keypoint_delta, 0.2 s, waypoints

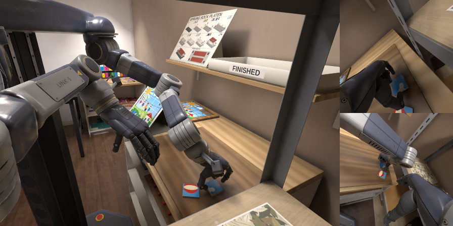R -91 283 400, 0 100 0, 97 0 -26, 96, tips 15 -12 123, 21 106 124, 4 106 125, -13 107 122, -28 104 102. L 149 434 435, 0 100 0, -90 0 -44, 36, tips 15 -12 112, 15 -82 113, 6 -43 74, -10 -40 66, -22 -39 60. Base. Camera 458, 0 39 92, 100 -1 0

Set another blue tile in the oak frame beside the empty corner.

R500500500500500500500500500 L501509500496500499504500503t500500500i500500500m500500499r500500500l500500500 B500500500
